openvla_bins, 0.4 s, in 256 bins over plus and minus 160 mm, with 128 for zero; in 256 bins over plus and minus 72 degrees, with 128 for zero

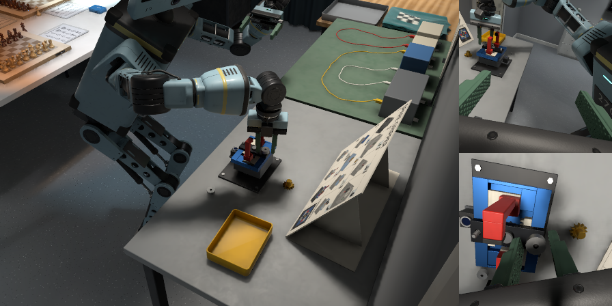R 108 -15 1177, 0 75 66, 99 8 -10, 33. L 100 -439 1428, -44 73 -52, -90 -32 30, 110. Base. Camera 870, 0 -75 -66

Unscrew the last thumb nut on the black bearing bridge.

127 129 127 128 128 129 40 128 128 128 128 128 128 255 128 128 128
